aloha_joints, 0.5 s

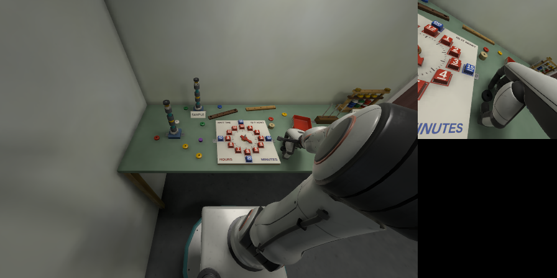R joints 41 -1 135 51 18 -76, 468 -260 778, 3 -1 -100, 94 -34 3, 27, tips 23 33 154, 24 100 156, 9 62 105, -14 57 94, -30 55 84. Torso joints 347. Base. Head 0 50. Camera 17 155 1410, 64 0 -77, 0 -100 0
[0.714, -0.021, 2.361, 0.891, 0.315, -1.320, 0.20, 0.023, 0.033, 0.154, 0.024, 0.100, 0.156, 0.009, 0.062, 0.105, -0.014, 0.057, 0.094, -0.030, 0.055, 0.084, 0.347, 0.000, 0.000, 0.000, -0.001, 0.873]

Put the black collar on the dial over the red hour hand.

[0.713, -0.021, 2.362, 0.892, 0.315, -1.320, 0.11, 0.024, 0.040, 0.154, 0.025, 0.092, 0.156, 0.009, 0.062, 0.105, -0.014, 0.057, 0.094, -0.030, 0.055, 0.084, 0.348, 0.000, 0.000, 0.000, 0.002, 0.874]
